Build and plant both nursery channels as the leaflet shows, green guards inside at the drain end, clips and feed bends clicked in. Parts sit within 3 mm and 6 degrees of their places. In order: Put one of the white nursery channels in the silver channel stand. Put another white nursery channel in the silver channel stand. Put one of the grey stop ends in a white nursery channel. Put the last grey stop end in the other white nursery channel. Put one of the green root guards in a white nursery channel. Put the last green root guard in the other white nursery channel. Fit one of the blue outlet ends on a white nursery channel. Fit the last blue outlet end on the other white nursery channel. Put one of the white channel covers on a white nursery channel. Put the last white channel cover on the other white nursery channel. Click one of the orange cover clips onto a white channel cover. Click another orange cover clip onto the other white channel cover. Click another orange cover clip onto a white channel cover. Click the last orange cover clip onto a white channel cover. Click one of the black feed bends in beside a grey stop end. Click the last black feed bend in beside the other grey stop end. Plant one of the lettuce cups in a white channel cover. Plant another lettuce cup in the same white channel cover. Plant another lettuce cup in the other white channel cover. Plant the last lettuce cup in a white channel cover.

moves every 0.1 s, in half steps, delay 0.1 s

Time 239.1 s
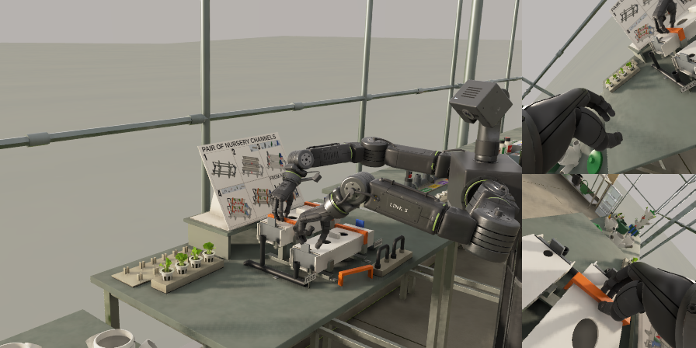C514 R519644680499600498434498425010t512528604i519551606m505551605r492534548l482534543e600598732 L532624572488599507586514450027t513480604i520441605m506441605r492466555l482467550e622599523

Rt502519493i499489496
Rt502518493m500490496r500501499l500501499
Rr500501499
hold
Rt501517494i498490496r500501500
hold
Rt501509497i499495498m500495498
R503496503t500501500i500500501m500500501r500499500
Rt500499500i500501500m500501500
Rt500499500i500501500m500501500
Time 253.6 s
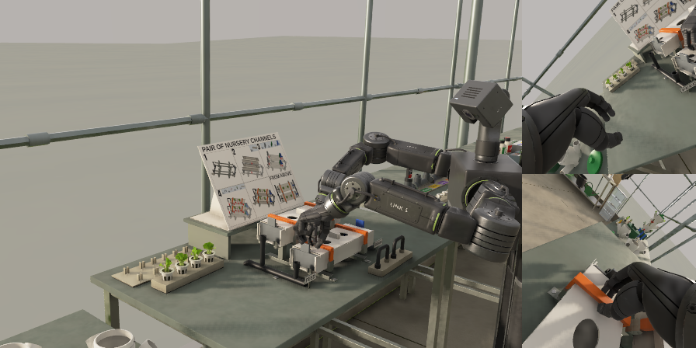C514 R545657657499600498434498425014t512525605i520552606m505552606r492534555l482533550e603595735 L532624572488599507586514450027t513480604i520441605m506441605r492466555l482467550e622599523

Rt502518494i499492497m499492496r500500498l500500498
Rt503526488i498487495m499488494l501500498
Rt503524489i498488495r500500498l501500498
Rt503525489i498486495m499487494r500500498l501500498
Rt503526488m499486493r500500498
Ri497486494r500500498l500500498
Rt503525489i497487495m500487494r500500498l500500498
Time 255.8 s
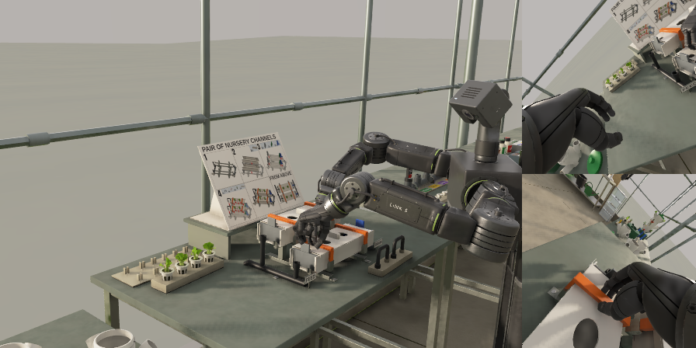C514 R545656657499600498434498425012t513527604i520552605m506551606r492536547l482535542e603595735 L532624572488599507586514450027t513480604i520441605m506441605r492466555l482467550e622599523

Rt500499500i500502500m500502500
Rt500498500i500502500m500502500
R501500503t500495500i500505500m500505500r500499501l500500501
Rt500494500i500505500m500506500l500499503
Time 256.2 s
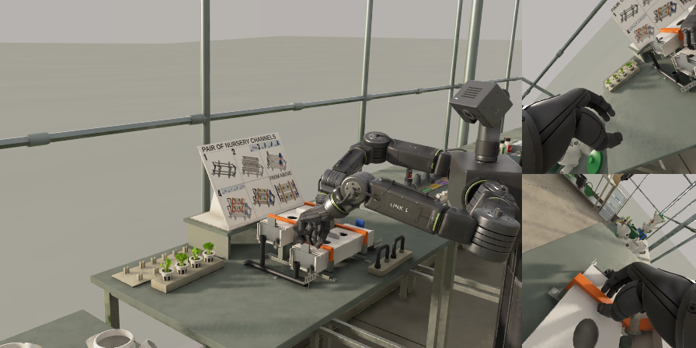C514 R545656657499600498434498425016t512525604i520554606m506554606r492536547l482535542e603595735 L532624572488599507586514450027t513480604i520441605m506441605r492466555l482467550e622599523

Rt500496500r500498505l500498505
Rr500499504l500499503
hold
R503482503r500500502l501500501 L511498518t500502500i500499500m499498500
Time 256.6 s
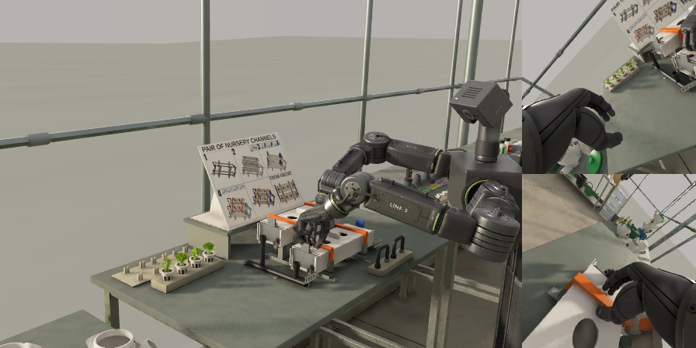C514 R545656657499600498434498425027t512520604i520559606m506560606r492534551l482533547e603595735 L532624572488599507586514450027t513480604i520441605m506441605r492466555l482467550e622599523

R506452508 L521500549
R510420533500504500500r500500502l500500501 L537500589498502499500m500499500
R517402569499510502500r500500502l500500501e545450553 L554502626499506497500
R524404610497520503500l500500501 L568502650499510497500
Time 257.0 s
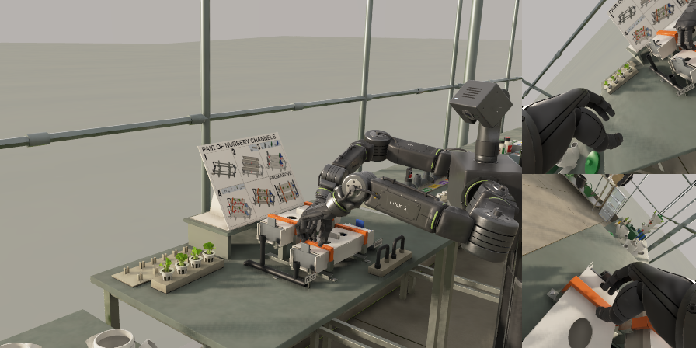C514 R545650659499600498434498425027t512520604i520559606m506560606r492534553l482533548e604593737 L535625579488599507586514450030t513482604i520440605m505439605r492466555l482467550e621599524

R529418639497528503500r500500502l500500501 L578504662499516497500
R533438659497534503500l500500501 L584504664497518495500e439466536
R535454666497536503500 L589506661497522495500e431458548
R537468671496538505500l501500501 L595506657497522495500e425454559
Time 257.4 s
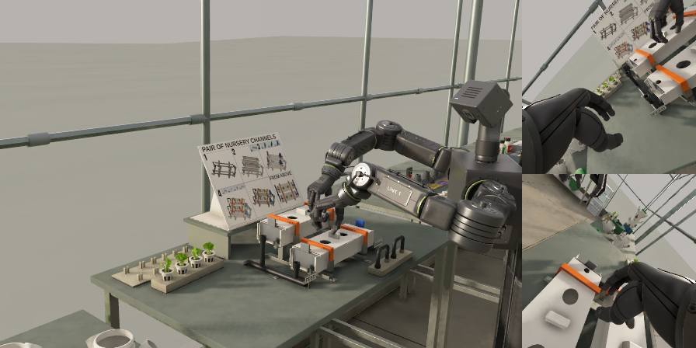C514 R549636679496600497424495435027t512519604i520559606m506560606r492534555l482533549e618586752 L547625604490599506582512444030t513482604i520440605m506439605r492466555l482467550e613595528

R537474671496538505500 L600506652497522495500e421452570
R536476673498538506500 L605506650497522495500e417452584
R536478673499538504500 L609506645497522495500e416452598
R536478673499538504500 L612508642497522495500e418448616
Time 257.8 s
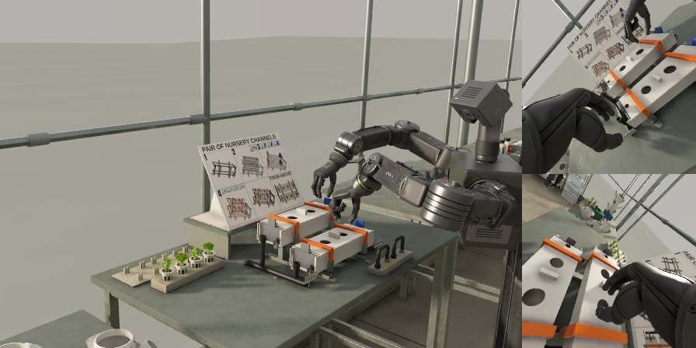C514 R556630711491600496411490456027t512519604i520559606m506560606r492534556l482533550e643590769 L565627633494600505574508433030t513482604i520440605m506439605r492466555l482467550e597585543

R537480671499538504500 L618506637497522495500e424448631
R534480661501534504500 L624506633497522495500e434448644
R532482648501528504500 L628506628497522495500e445450655
R527484627501520504500 L625506618497520495500
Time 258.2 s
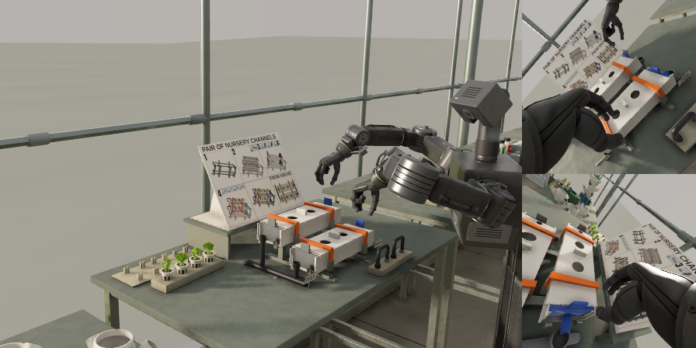C514 R561627736489599496404488473027t512519604i520559606m506560606r492534556l482533550e656594773 L582628654496600503566505425030t513482604i520440605m506439605r492466555l482467550e587578560

R524486603499514502500 L618506606497520495500
R519490576 L603518588497516497500
R512492551 L588542570499514497500
R507494528 L566572550499512497500
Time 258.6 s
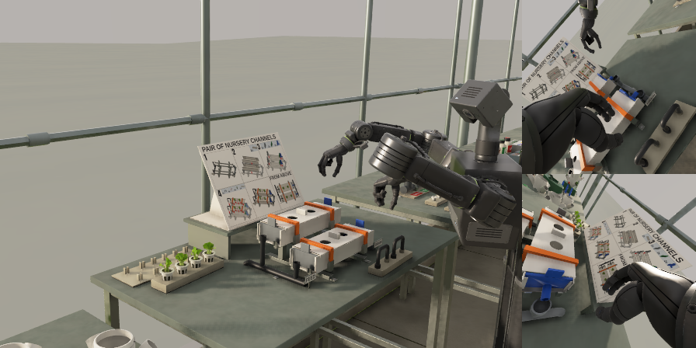C514 R565625756486599497403486482027t512519604i520559606m506560606r492534556l482533550e665598774 L602629673499600501557502418030t513482604i520440605m506439605r492466555l482467550e582571586

L544602532499510497500e480550584
R501498503 L526612517e477562562
L515604507501504498500e481564544
L508582501
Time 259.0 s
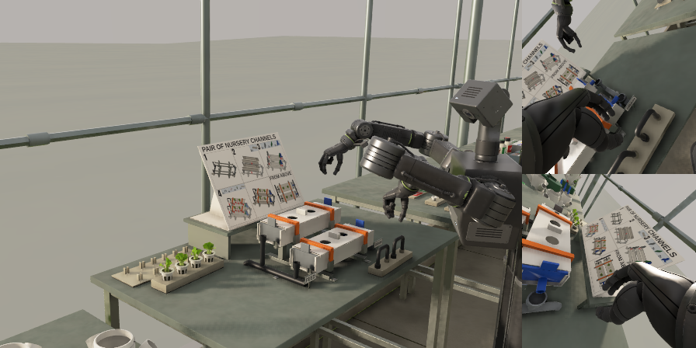C514 R565624759487599497402486483027t512519604i520559606m506560606r492534556l482533550e666598774 L611644680500600499552500415030t513482604i520440605m506439605r492466555l482467550e579577602

L505556497
L503534497
hold
hold
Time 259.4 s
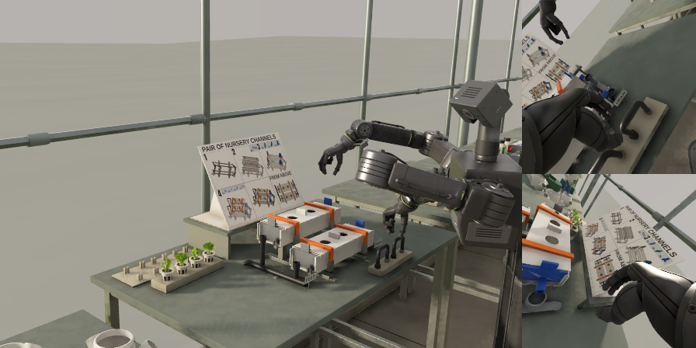C514 R565624760487599497402486483027t512519604i520559606m506560606r492534556l482533550e666598774 L612656680500600500552500414030t513482604i520440605m506439605r492466555l482467550e577585606

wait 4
R502498494 L499498497
R501496492
hold
hold
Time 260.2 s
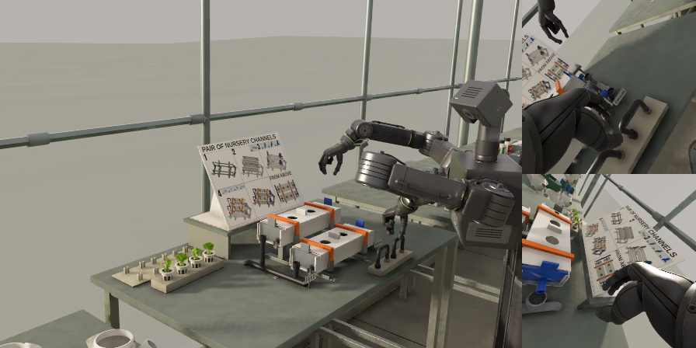C514 R565624759487599497402486483027t512519604i520559606m506560606r492534556l482533550e666598774 L612656680500600500552500414030t513482604i520440605m506439605r492466555l482467550e577586606

hold
L503526497499502502500
L503554497
L503574497e492556518
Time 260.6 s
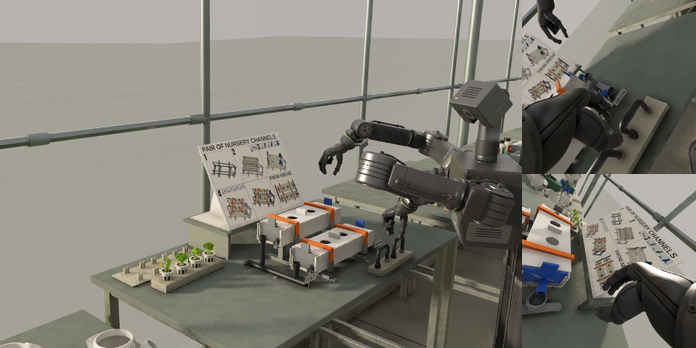C514 R565624759487599497402486483027t512519604i520559606m506560606r492534556l482533550e666598774 L612657680500600500551500414030t513482604i520440605m506439605r492466555l482467550e577587606

L501574496e494554517
L501558496
L501538496
L503520497
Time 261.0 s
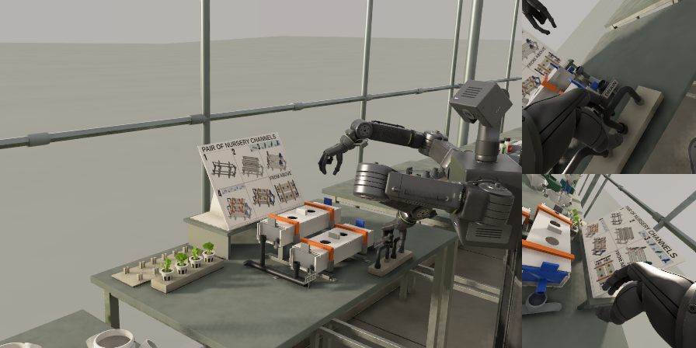C514 R565624759487599497402486483027t512519604i520559606m506560606r492534556l482533550e666598774 L612669680500600499551500414030t513482604i520440605m506439605r492466555l482467550e576595609

hold
hold
hold
hold
